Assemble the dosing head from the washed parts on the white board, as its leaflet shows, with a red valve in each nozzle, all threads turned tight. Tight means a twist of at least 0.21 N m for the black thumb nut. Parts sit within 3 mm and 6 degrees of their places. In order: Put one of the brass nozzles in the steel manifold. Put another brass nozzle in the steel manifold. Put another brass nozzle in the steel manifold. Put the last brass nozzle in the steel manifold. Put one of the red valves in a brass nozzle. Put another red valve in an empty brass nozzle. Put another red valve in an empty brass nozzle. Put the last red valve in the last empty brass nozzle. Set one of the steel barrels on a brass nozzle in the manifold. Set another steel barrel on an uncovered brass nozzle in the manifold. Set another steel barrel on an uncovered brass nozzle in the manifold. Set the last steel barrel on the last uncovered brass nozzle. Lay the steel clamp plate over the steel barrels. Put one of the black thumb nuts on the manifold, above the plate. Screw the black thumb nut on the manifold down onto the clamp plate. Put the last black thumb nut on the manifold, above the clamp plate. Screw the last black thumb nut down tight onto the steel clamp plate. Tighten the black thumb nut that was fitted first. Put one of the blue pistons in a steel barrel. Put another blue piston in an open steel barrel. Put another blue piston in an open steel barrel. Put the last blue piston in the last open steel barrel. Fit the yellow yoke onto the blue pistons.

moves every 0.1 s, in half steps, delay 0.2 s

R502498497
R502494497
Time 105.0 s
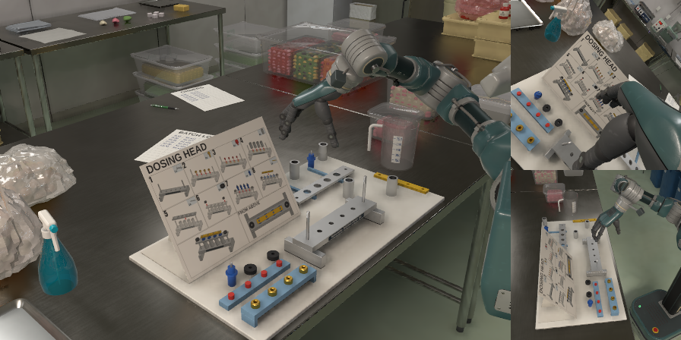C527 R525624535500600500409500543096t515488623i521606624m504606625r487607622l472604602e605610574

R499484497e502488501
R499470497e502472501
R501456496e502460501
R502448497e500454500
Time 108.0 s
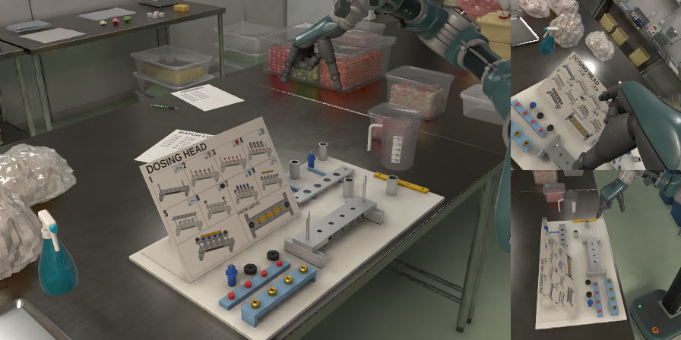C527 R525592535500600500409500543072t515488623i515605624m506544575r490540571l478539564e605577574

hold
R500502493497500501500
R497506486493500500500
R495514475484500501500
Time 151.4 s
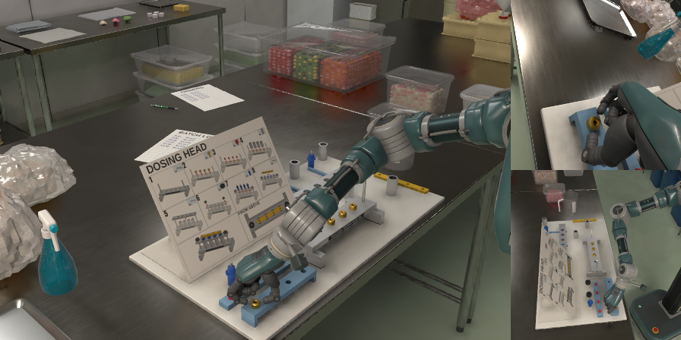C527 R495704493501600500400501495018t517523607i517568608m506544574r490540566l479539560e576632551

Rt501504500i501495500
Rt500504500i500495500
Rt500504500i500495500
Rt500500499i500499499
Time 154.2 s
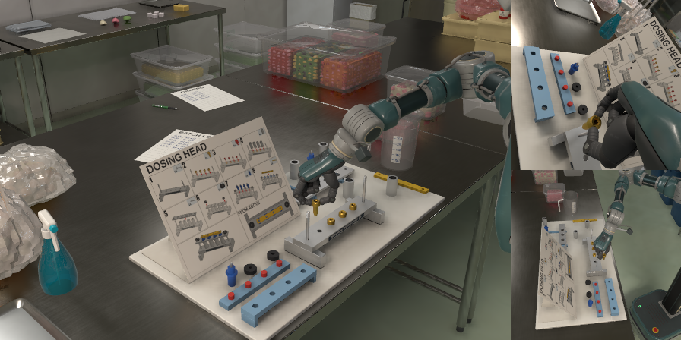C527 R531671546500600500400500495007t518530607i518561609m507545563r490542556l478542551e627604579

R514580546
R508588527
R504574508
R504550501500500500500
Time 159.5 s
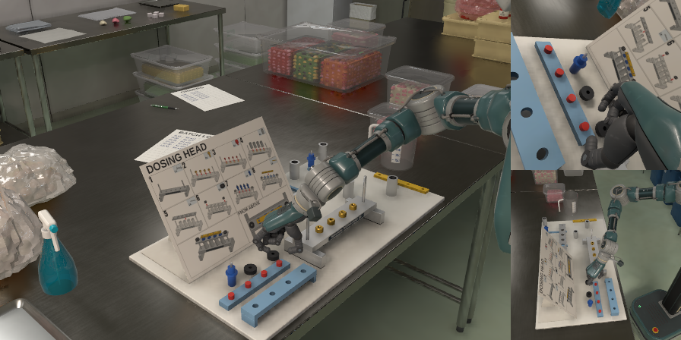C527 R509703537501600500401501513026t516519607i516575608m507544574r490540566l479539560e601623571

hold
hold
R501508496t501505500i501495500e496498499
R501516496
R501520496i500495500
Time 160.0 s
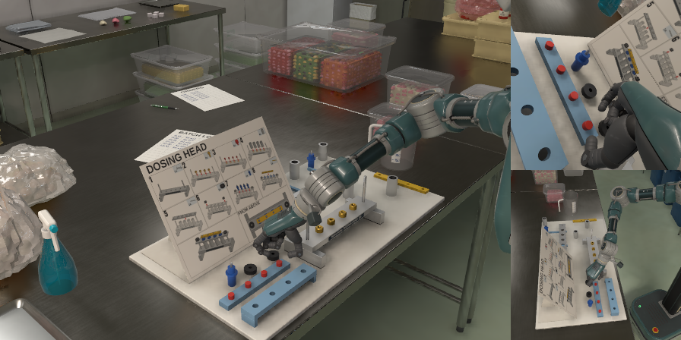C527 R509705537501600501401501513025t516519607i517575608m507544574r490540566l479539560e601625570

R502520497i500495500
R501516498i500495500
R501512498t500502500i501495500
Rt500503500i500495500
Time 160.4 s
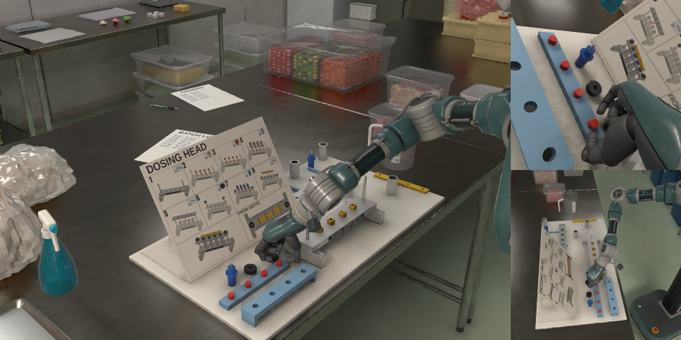C527 R509709537501600501401501512017t517524607i517568608m507544574r490540566l479539560e600626569

Rt500504500i500495500
R501498498t501504499i501495500
Rt501504500i501495500
Rt501504500i501495500
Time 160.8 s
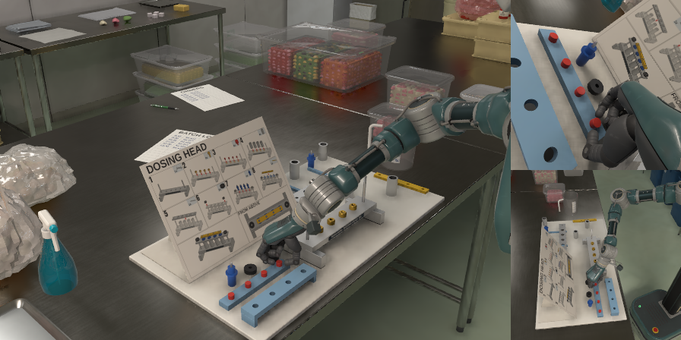C527 R509710537501600501401501513011t517527607i518562608m507544574r490540566l479539560e600627569

Rt500504500i501495500
Ri500499500
Rt500501498i500498498l500500499
Rt500503497i500495496m500500498r500500497l500500498
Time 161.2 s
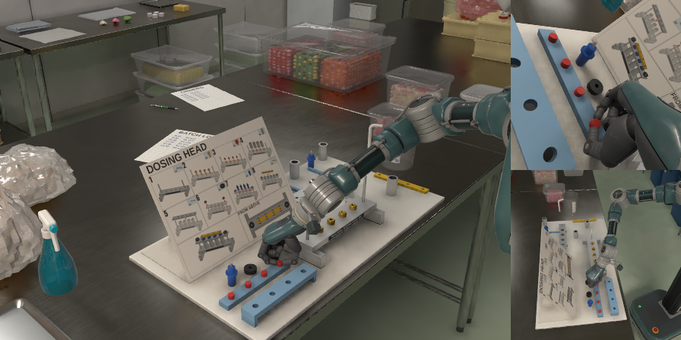C527 R509710537501600501401501512004t518531607i519557609m507544574r490540566l479539560e600627569

R501498498t500505497i501493496m500500497l501500497
R501486498m500500497r500500497
R502470497i501492496m500500497r500500497l501501497
R502448497t500504498i501492496m500500497r500500497
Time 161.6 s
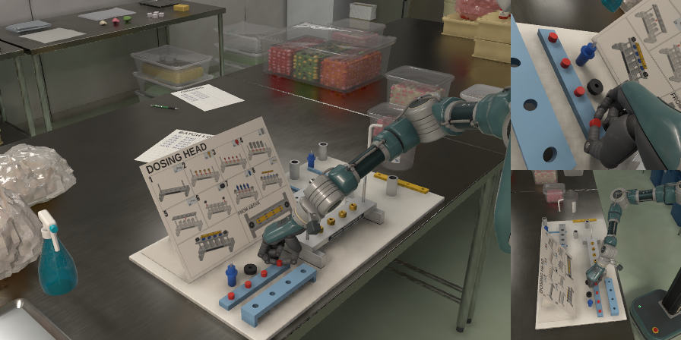C527 R509710537501600501401501513003t518532606i518558608m507544572r490540563l479539557e600627569

R501430498m500500497r500500497l500500498
R502408501m500500497r500500497l500500498e511450520
R506394509500498500500e518442522
R516394523500496500500m500500497r500501497l500501498e532438524
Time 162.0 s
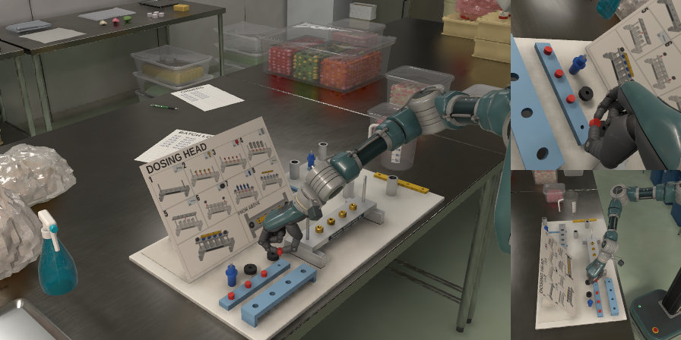C527 R509699537501600501401500513003t518533606i518558608m507544568r491540560l479540555e602623571

R526406543500494500500
R539438566501492498500m500500497l500501498
R550472583500492500500m500501498r499501499
R558502591498492499500
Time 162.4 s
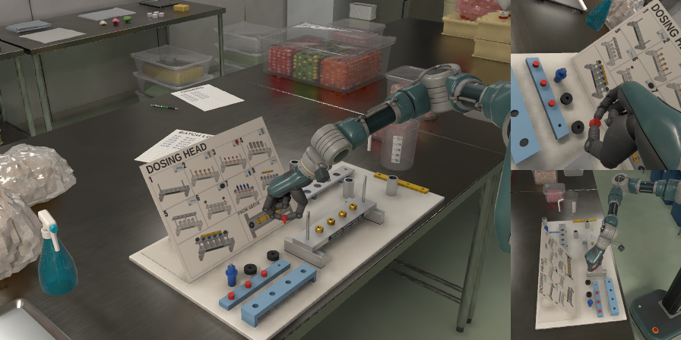C527 R513679544500600501400500510003t518533606i518558608m507544565r491541557l479541552e608611576

R564516590498494499500
R569524584500494500500i502492496r500502499
R575526578500492500500
R582524571500492500500
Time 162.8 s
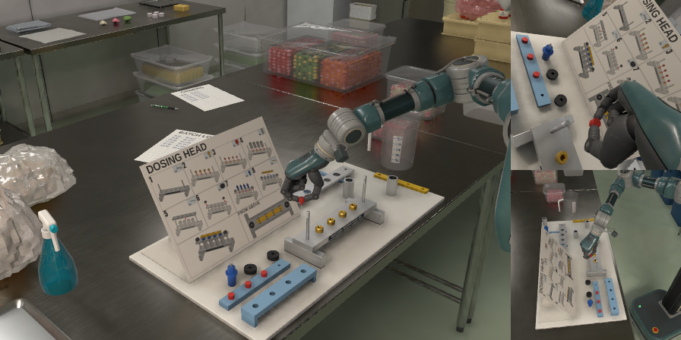C527 R525679562501600500400501505003t518533606i518558608m507545563r490542556l478541551e624607579

R588524566500492500500
R593524559500494500500
R593526555500494500500
R589526547501494498500
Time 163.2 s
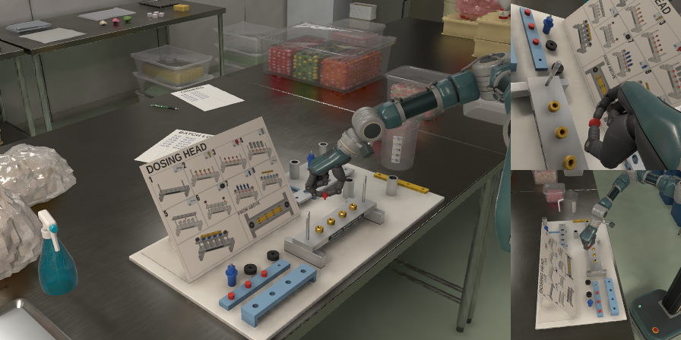C527 R542684577500600500400500499003t518533606i519558609m507545563r490543556l478541551e640605579

R576528541
R551528525500498500500
R526528511
R509518501
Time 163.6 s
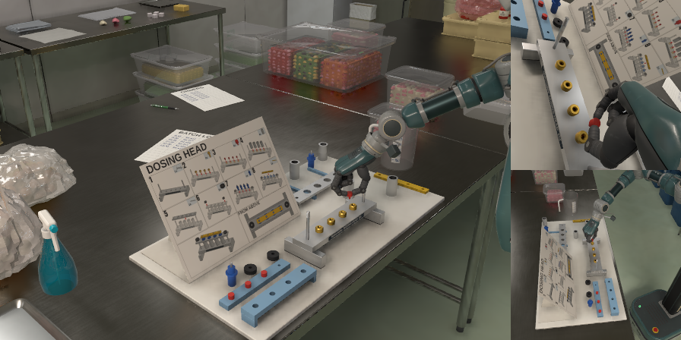C527 R559690587501600501400501496003t518533606i519558609m507545563r490543556l478541551e653603576

hold
hold
hold
hold
hold
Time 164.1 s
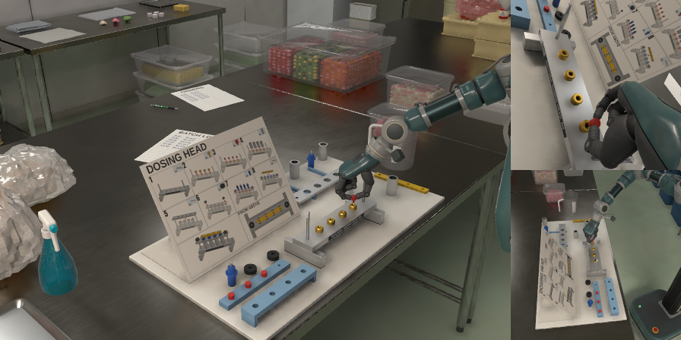C527 R561693588501600500400501496003t518533606i519558609m507545563r490543556l478541551e653603576

R501496496
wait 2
R501498496
hold
R501500496
R501502496
R499508494
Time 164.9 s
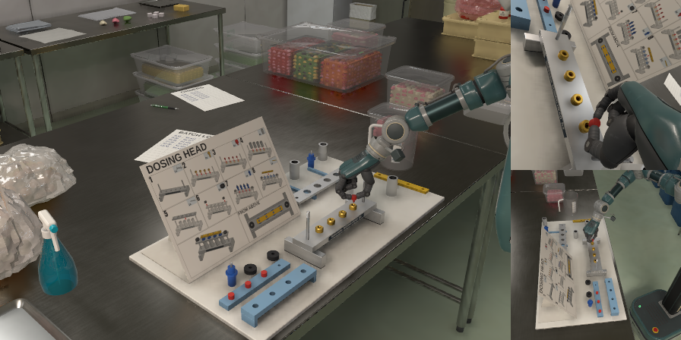C527 R561693588501600500400501496003t518533606i519558609m507545563r490543556l478541551e654603576

R499510494499498502500
R501510496
R502508497
R501508496
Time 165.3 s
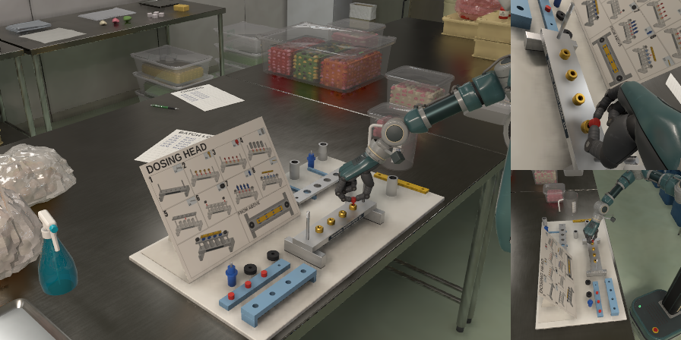C527 R561695588500600500400500495003t518533606i519558609m507545563r490543556l478541551e653603576

R501508496
R501508496
R501506496
Rt501503499i501491495
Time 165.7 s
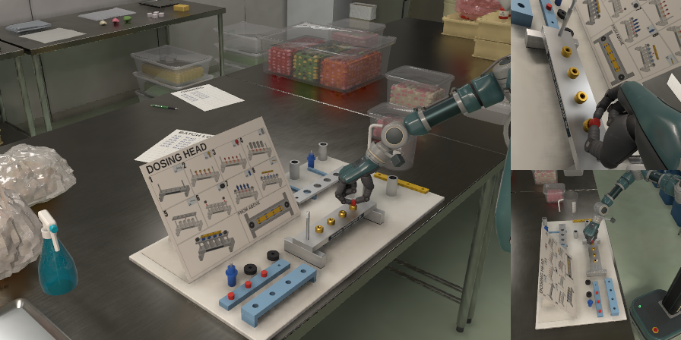C527 R561697588500600500400500495003t518533606i519558609m507545563r490543556l478541551e652604576

hold
hold
R499500497t500502499i500496498
Rt499500500i501500500
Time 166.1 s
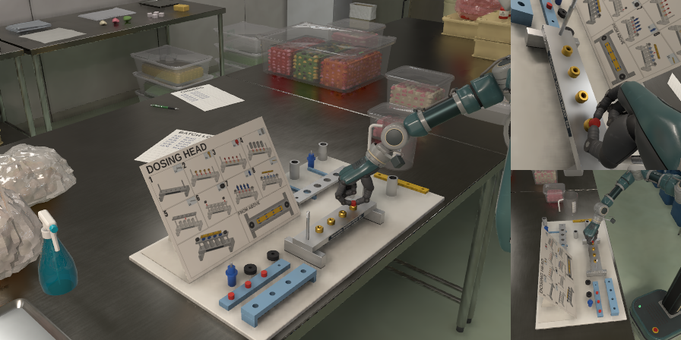C527 R561698588500600500400500495003t518533607i519557608m507545563r490543556l478541551e652604576

Rt499499500i500501500
R501500496t499498500i500502500
Rt500497500i500502500
R501494496t500497500i500503500
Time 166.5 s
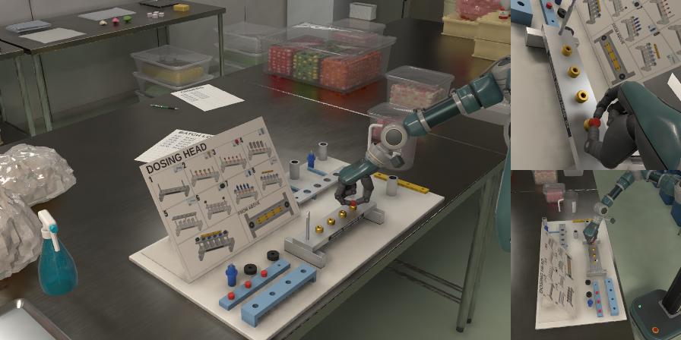C527 R561698588500600500400500495005t518532607i519559609m507545563r490543556l478541551e652604576

R501478496t500492501i499510499m500499504r500498504l500500502
R496460495t499489500i498514499m500500506l500499503
R479456488i498512499m500500506r500498507l500498506
R456462479t499496499m500500506
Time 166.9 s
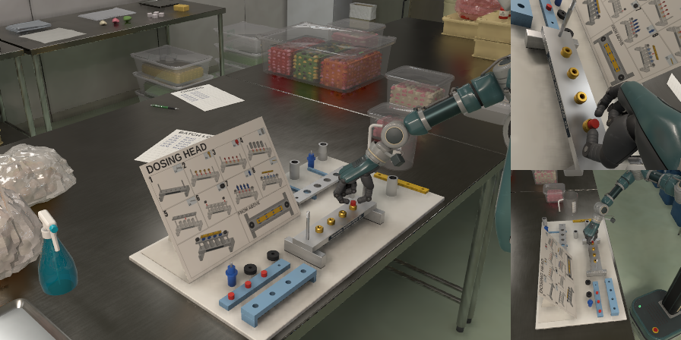C527 R561695588500600500400500495014t518525607i519566608m507544565r490542558l478541552e652604576

R425476468501498498500i499502500m500499505l500500503e447502514
R404484460503496499500r500500502l501500502
R391486457502494501500m499500502r500500502
R395492452500494500500r500500502
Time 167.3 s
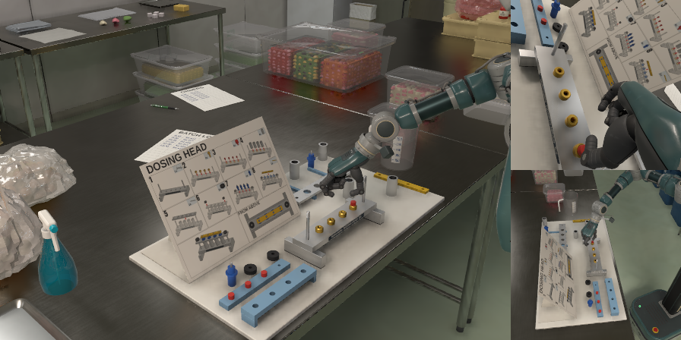C527 R550689584500600500400500494025t517519607i517575608m507544573r490541563l478540557e649604577

R398492444500494500500m500500501r500500502l500500501
R402490435502494501500
R411490424502494501500
R420492415502492501500e415506490
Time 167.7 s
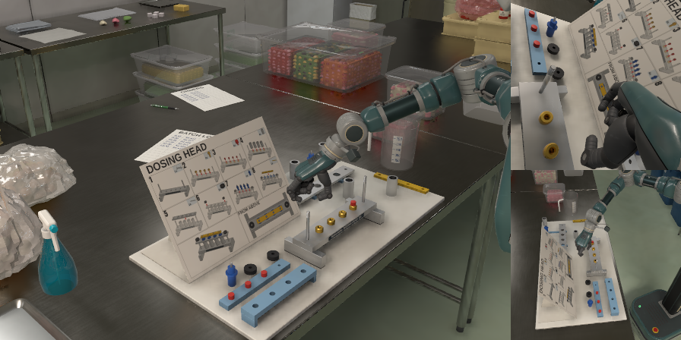C527 R528687574500600500401500490025t517519606i516575608m506544574r490541566l479539559e630606579

R432492405500492500500
R440492397500494500500
R451496391502494501500
R460504389502494501500
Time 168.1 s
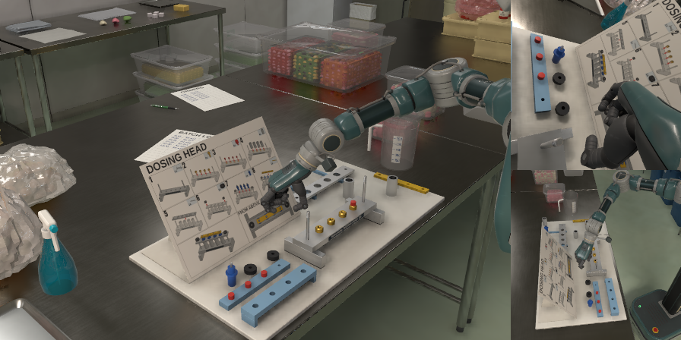C527 R512686557501600500401501485025t517519606i516575608m506544574r490541566l478539559e613608577

R464520390500494500500e432522472
R467540400500494500500
R476566422500494500500
R485580448
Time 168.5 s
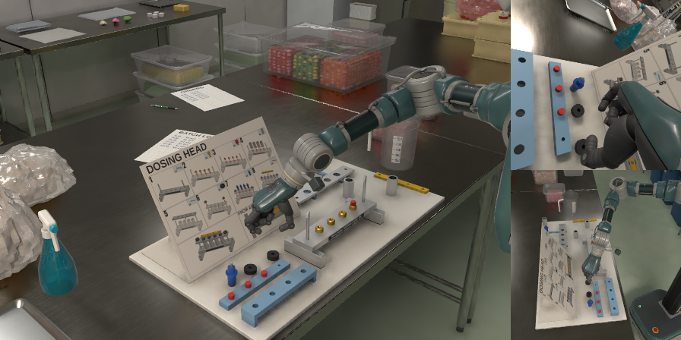C527 R503688535501600501402501481025t517519606i516575608m506544574r490541566l479539559e599611573

R494572474500498500500
R500552490
R501526498
hold
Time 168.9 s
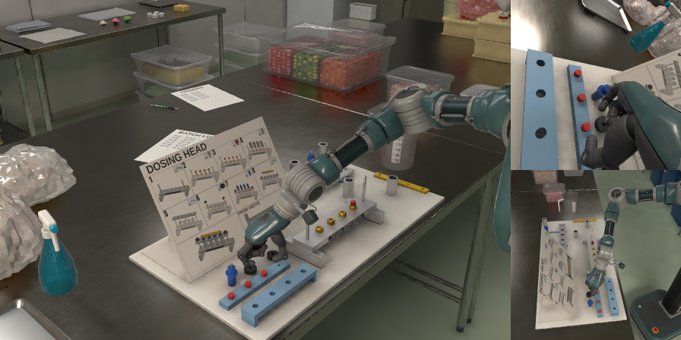C527 R499703526501600501402501478025t517519606i516575608m506544574r490541566l479539559e591621567

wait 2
R501502498502500501500t500504500i500495500
R500508500
R500514500i500495500
R498516499i500495500
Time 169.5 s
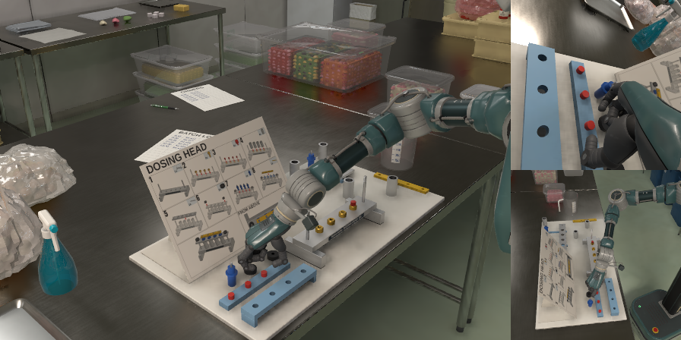C527 R500705526501600501402501478024t517520606i516574608m506544574r490541566l479539559e590623566

R501516498t500501500i500495500
R501514498t501503500i501495500e493502495
R501510498t501503500i501495500
Rt501504500i501495500
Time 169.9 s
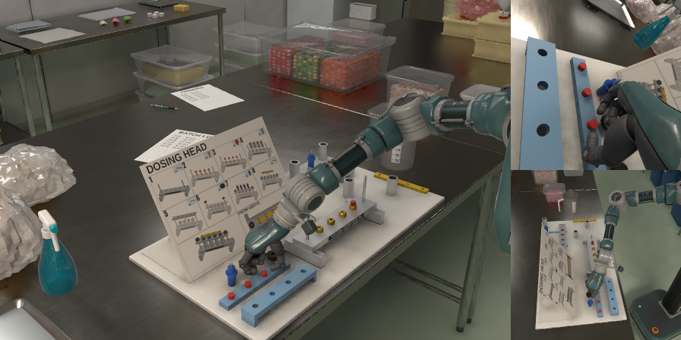C527 R499708526501600501402501478017t517523606i517567608m506544574r490541566l479539559e590624565

Rt500504500i500495500
R502500497t500504500i500495500
Rt500504500i500495500
Rt500504500i501495500
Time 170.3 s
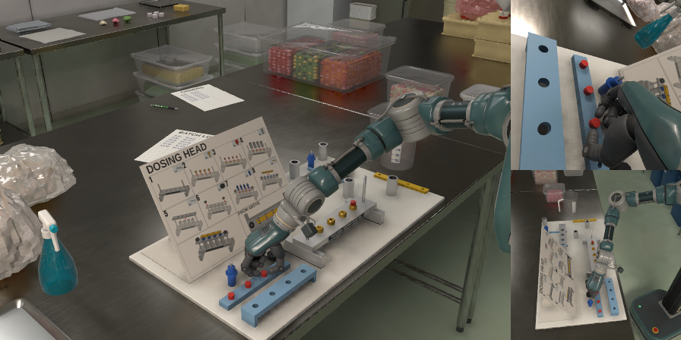C527 R499710527500600501402501478010t517528607i518561608m506544574r490541566l479539559e589624565

Rt500504500i500499500
R501498498t500501499i500498499
Rt501503498i501496497m500500497r500500498l500500498
R501496498t501504497i502493496r500500497l501500497
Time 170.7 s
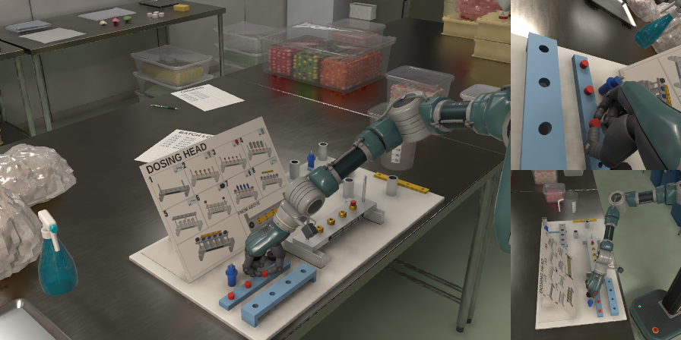C527 R499710527500600501402501478004t517531607i518558609m506544574r490541566l479539559e589625565

R502486497i501494496m500500497
R502472497t500505497i501492496m500500497r500500497l501501498
R503458502t500505498m500500497r500500497l500500498
R505450513m500500497l500500498
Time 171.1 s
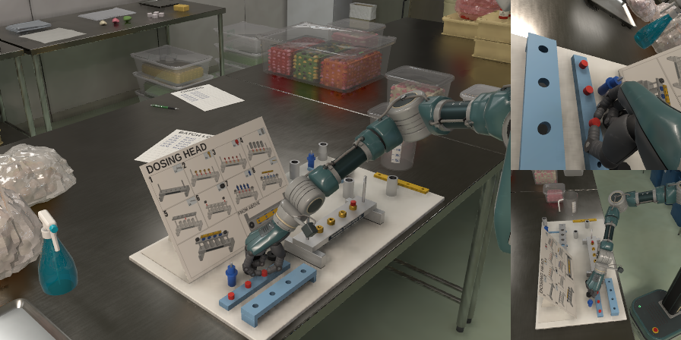C527 R499709527500600501402501478003t518533606i519558608m507544571r490540564l479539557e590624565

R513456541500502500500m500500497r500500497l500500498
R524468570500504500500
R533476593500506500500m500500497r500501497l500501498e549464531
R536480603500508500500
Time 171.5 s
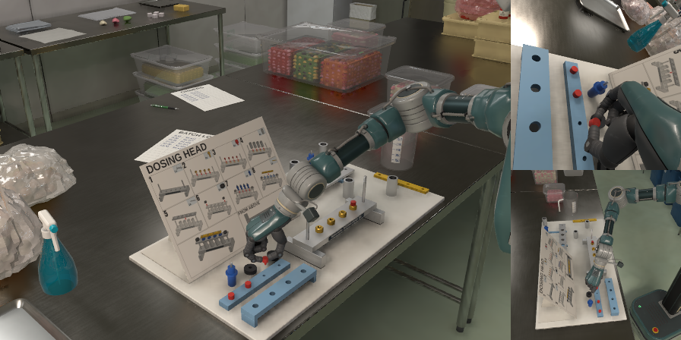C527 R500700530500600501402500478003t518533606i518558608m507544568r490540560l479540554e593619568

R542482604500508500500m500500497r500501498l500501498
R552484601500508500500
R566482591500508500500
R578482581500508500500m500501499r499501499l500501499e578476520
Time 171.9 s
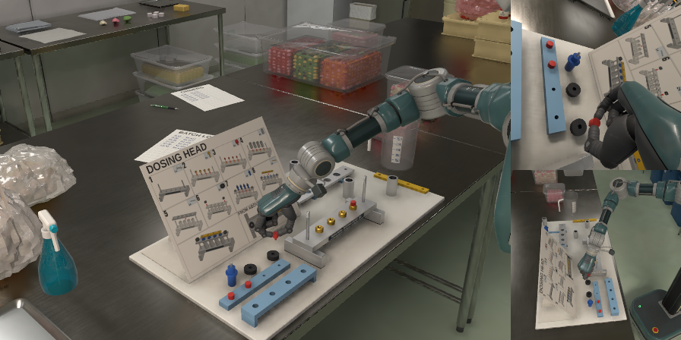C527 R508696551500600501401500483003t518533607i518558608m507544564r490541558l478541552e604613574

R593484566500508500500
R602484553500510500500
R608486541500508500500
R609486532501508498500
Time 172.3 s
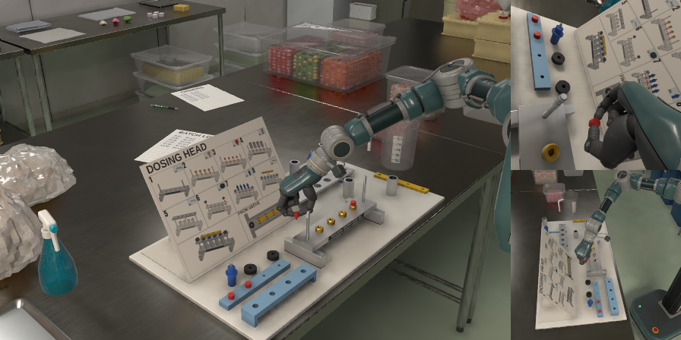C527 R523693569500600501401500489003t518533607i518558608m507545563r490542556l478542551e621608579

R602490524501506498500
R588496520
R559510514500502500500
R530518506
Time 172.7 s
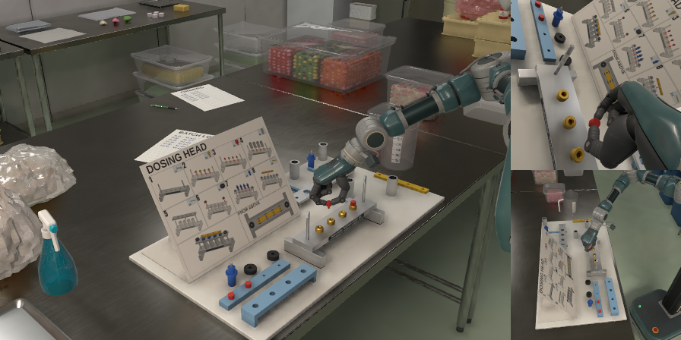C527 R545690577500600502400500495003t518533607i518558608m507545563r490542556l478542551e642604579

R510516500
R502506497
hold
hold
